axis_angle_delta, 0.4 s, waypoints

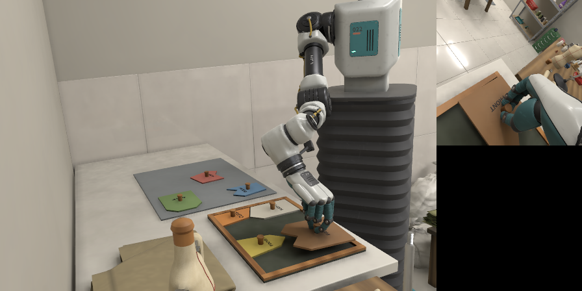R 584 -37 54, 2 -2 -100, 36 93 -1, 7, tips 15 34 124, 23 57 126, 6 54 125, -10 42 60, -21 41 54. Base. Camera 1411 165 483, -85 -47 -25, -46 88 -8

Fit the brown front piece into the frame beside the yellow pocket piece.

position: 0.0 0.0 -0.9; rotation: 0.27 -0.83 -0.48 0.3; gripper: 0.0; thumb: -0.1 0.5 -0.1; index: 0.0 -0.3 -0.1; middle: 0.0 -0.3 -0.2; ring: 0.0 0.0 0.0; little: 0.0 0.0 0.0
base: 0.0 0.0 0.0
